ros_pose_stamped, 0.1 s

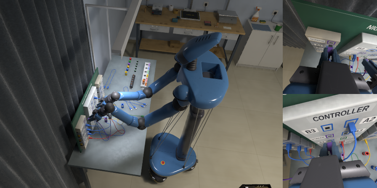R 748 137 299, 71 -1 -71, -1 -100 1, 17. L 749 325 361, 71 2 -70, 2 -100 -1, 17. Base. Camera 276 1291 1686, 6 -70 -71, -99 -14 5
right_pose: {position: {x: 0.7483, y: 0.1371, z: 0.2988}, orientation: {x: 0.924, y: -0.002, z: 0.382, w: 0.005}}
right_gripper: {position: 0.0167}
left_pose: {position: {x: 0.7495, y: 0.3245, z: 0.3609}, orientation: {x: -0.922, y: -0.009, z: -0.387, w: 0.007}}
left_gripper: {position: 0.0167}
base: {forward: 0.0000, left: 0.0000, turn_left: 0.000}

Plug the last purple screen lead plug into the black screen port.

right_pose: {position: {x: 0.7585, y: 0.1355, z: 0.2952}, orientation: {x: 0.923, y: 0.002, z: 0.386, w: 0.002}}
right_gripper: {position: 0.0000}
left_pose: {position: {x: 0.7548, y: 0.3240, z: 0.3564}, orientation: {x: -0.922, y: -0.004, z: -0.387, w: 0.002}}
left_gripper: {position: 0.0004}
